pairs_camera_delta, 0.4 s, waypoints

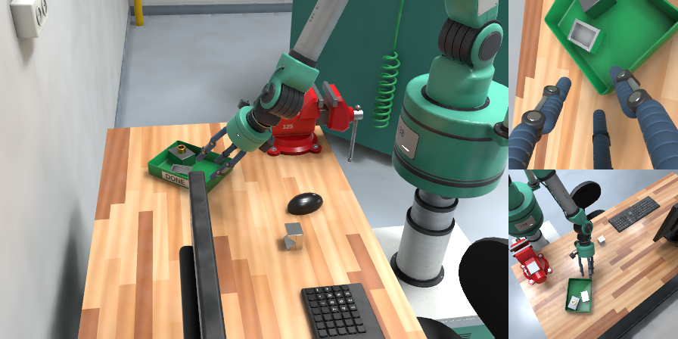R -113 -14 1424, -60 51 62, 52 -34 78, 54. Camera 894, 3 -82 -57

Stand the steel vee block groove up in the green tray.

position x=+95 y=+70 z=-85 rotation rx=+2.4 ry=+13.4 rz=-24.9
